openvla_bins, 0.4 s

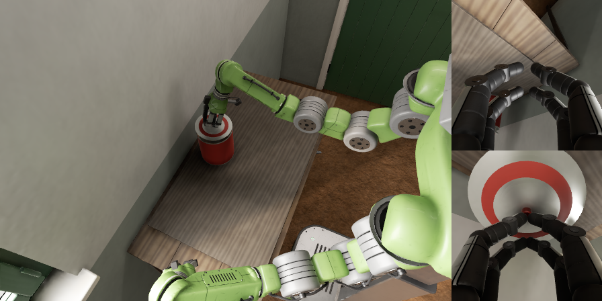R -64 -115 1183, -30 57 76, 19 82 -54, 0, tips 19 -6 146, 18 9 147, -18 5 145, -18 -6 145. L -125 358 878, -4 20 98, -96 26 -9, 8, tips 18 12 146, 18 -12 147, -18 -11 146, -18 11 146. Base. Camera 1167, -6 -54 -84

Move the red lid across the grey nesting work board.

129 136 138 128 128 128 0 127 122 131 128 135 133 128 135 132 128 121 133 128 128 128 128 128 128 17 128 128 128 128 128 128 128 128 128 128 128 128 128 128 128
